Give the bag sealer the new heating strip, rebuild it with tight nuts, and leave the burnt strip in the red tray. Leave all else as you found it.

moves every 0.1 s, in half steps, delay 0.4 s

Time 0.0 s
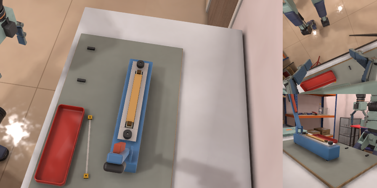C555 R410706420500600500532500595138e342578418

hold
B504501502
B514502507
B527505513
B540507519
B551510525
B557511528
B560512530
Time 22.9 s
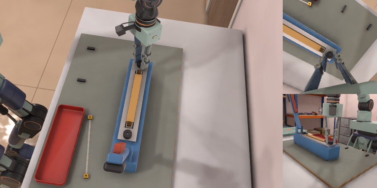C555 R514715434500600500431500572024e438605413

R500498498502394502500e506516464
R500498498500398502500
R500498498500424500500
R500498498500458500510
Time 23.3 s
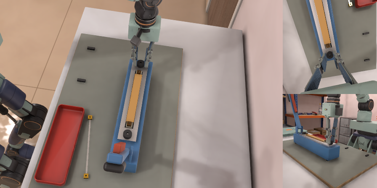C555 R514715434500600499400500498024e439607407

R502498498500482500506
R500498500
hold
hold
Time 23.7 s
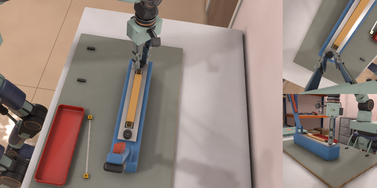C555 R514715434500600500425500434024e440610401

hold
R500500500500546500500
R500500500500594500500
R500496502500610500500
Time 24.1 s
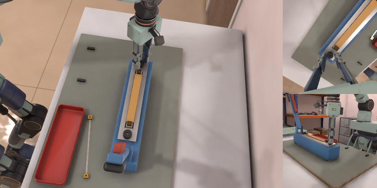C555 R514715433501600500430500428031e440610400

R500494502500608500500
R500496500500610500500
R500496500500612500500
R500498500500610500500
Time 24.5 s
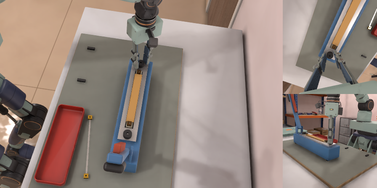C555 R514715433500600499410500457031e439609403

R500500500500608500500
R500500500500610500500
R500500500500612500500
R500500500498610500500
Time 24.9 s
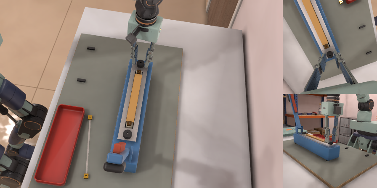C555 R514714433499600500407500538031e438606410

R500500500498608500500
R500500502500608500500e495496520
R500500500500610500500
R500500500500610500500
